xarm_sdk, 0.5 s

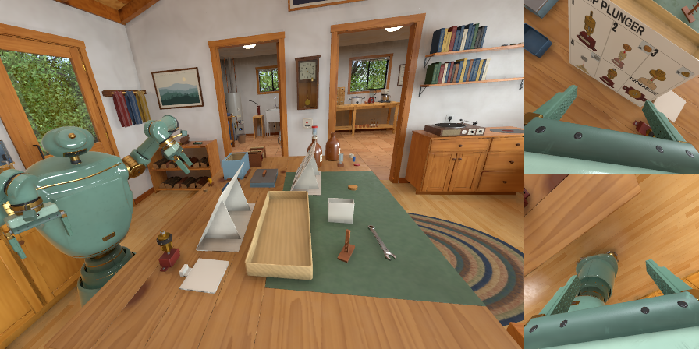R 392 -243 222, 0 0 -100, 0 -100 0, 110. L 528 262 327, 35 31 -88, 66 -75 0, 110. Base. Camera 1321 -392 630, -48 80 -36, 87 49 -8
right.set_servo_cartesian([391.6, -243.4, 221.9, 180.0, -0.1, 0.0])
right.set_gripper_position(850)
left.set_servo_cartesian([528.4, 262.3, 327.3, -179.9, -28.2, 41.5])
left.set_gripper_position(850)
base.move(0.0, 0.0, 0.0)

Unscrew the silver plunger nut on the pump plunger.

right.set_servo_cartesian([391.1, -243.2, 220.5, 180.0, 0.0, 0.0])
left.set_servo_cartesian([528.1, 262.4, 318.6, -179.8, -28.1, 41.4])
